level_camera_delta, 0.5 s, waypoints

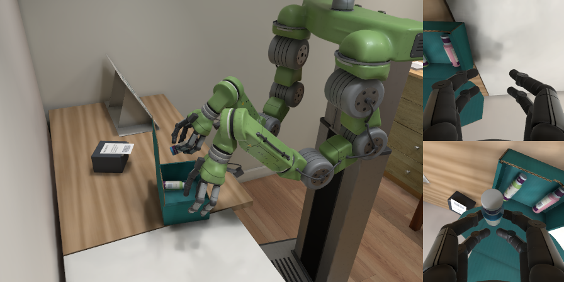R -92 598 1005, -61 79 2, 43 35 -83, 27, tips 18 -22 147, 18 21 146, -18 12 144, -18 -14 144. L -30 623 742, -39 91 -10, 24 0 -97, 54, tips 18 35 147, 18 -35 146, -18 -35 146, -18 35 146. Base. Camera 773, 1 50 87, 100 -2 0

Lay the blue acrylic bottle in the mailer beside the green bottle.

R483561417458525496484t500510497i500486496m500497499r500503499 L500500500500500500499t500500500i500500500m500499500r500500500 B500500500
